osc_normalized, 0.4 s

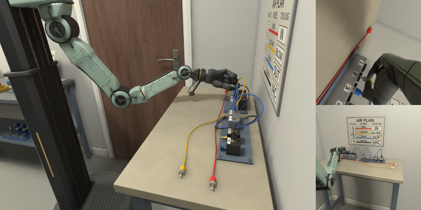R 859 -13 81, 70 -67 -24, 69 72 0, 0, tips 22 42 129, 24 68 132, 8 54 76, -13 52 68. Camera 574 -934 411, -10 91 -39, 99 7 -9

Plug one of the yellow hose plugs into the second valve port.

[-0.001, -0.002, -0.041, 0.000, 0.000, 0.000, 0.99, 0.000, 0.000, 0.000, 0.000, 0.000, 0.000, 0.000, 0.000, 0.000, 0.000, 0.000, 0.000]
